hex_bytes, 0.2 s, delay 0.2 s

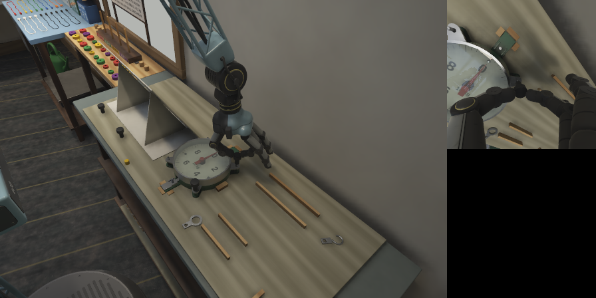R 53 630 635, 16 99 -3, 97 -16 -19, 18, tips 0 -23 159, 30 95 176, 0 18 161, -30 95 176. Camera 722, 1 69 72, 100 -1 0

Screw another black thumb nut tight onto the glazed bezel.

7FA802811800800800FA8800800800800800800800800800800800800
